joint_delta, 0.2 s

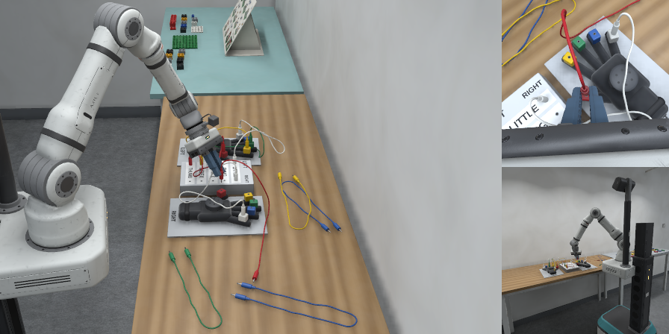R joints -43 36 112 -53 46 132, 505 243 112, 39 -42 -82, -72 -69 2, 10. Torso joints 503. Base. Camera 247 -1302 1051, 19 84 -51, 98 -22 1

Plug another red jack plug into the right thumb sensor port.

R501518499488488519490
